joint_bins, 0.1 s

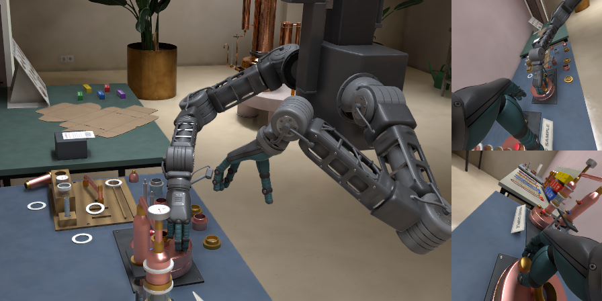R joints 58 23 -83 93 62 -49 -3, 468 74 90, 0 0 -100, 31 95 0, 33, tips 15 23 124, 24 71 125, 6 71 126, -10 40 66. L joints 4 57 16 131 89 -91 -18, 390 299 332, 0 -1 -100, -58 82 0, 96, tips 15 12 123, 21 -106 124, 4 -106 125, -13 -107 122. Torso joints 347. Base. Camera 839 1359 851, -33 -88 -35, -94 33 5

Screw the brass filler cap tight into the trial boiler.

129 123 130 115 156 118 80 87 128 128 128 128 128 128 128 128 128 128 128 128 128 128 128 128 128 128 128 255 128 128 128 128 128 128 128 128 128 128 128 128 128 128 128 128
